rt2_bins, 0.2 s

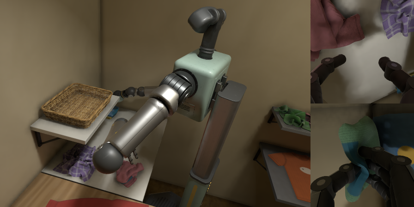R 765 -163 930, 82 13 -56, -56 -8 -83, 3, tips 0 -9 144, 23 4 144, 0 11 148, -23 2 145. L 332 222 954, 35 -11 -93, 94 7 34, 51, tips 0 35 145, 23 -102 129, 0 -33 147, -23 -102 129. Base. Camera -196 910 1833, 38 -75 -53, -84 -52 13

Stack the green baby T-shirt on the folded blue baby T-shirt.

0 122 126 121 128 125 128 255 128 128 128 128 128 128 128 128 128 128 128 128 128 128 128 128 128 128 152 128 128 128 128 128 128 128 128 128 128 128 128 128 128 128
